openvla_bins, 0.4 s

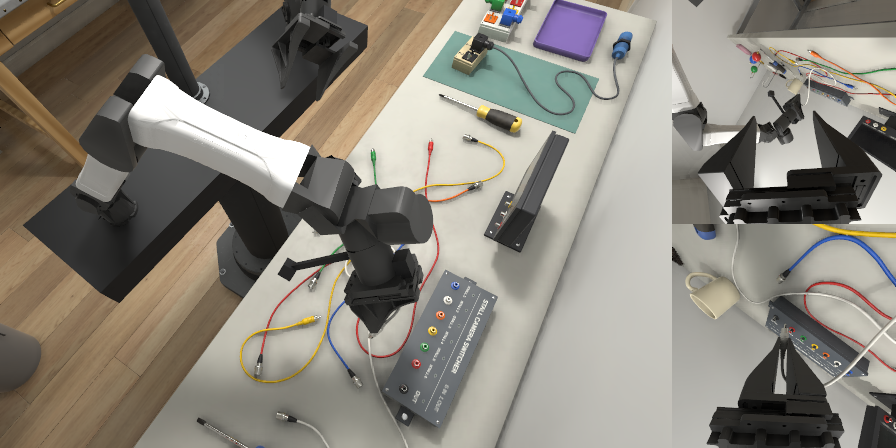R 56 152 591, 39 84 38, 31 -50 81, 10. L -65 -255 737, -1 99 -16, 80 11 58, 75. Camera 1511, -4 -47 -88

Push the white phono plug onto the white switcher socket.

193 89 133 160 213 113 0 128 128 128 128 128 128 255
